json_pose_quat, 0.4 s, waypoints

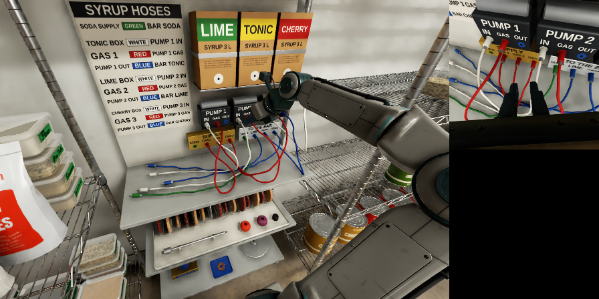R 540 -210 237, 69 19 -70, 27 -96 1, 18. Base. Head -23 34. Camera 5 115 530, 76 -33 -56, -39 -92 0
{"arm": {"position": [0.540, -0.210, 0.237], "rotation": [0.048, -0.914, -0.126, -0.383], "gripper": 0.018}, "base": [0.000, 0.000, 0.000], "head": [-0.405, 0.594]}

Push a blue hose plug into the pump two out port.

{"arm": {"position": [0.561, -0.048, 0.222], "rotation": [0.091, -0.894, -0.231, -0.373]}}
